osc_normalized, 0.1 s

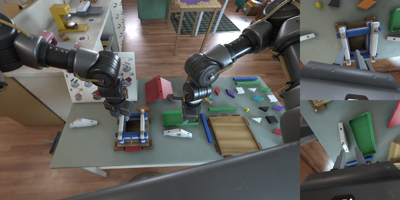R 374 -234 144, 0 0 -100, 96 -27 0, 30. L 432 47 159, 0 -1 -100, -52 -85 1, 30. Base. Head -12 54. Camera 123 -15 692, 58 -12 -81, -21 -98 0

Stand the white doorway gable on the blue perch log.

[-0.025, 0.026, -0.038, -0.001, -0.001, -0.012, 0.46, 0.038, 0.093, -0.002, 0.000, 0.001, -0.111, 0.46, 0.000, 0.000, 0.000, 0.000, 0.000]
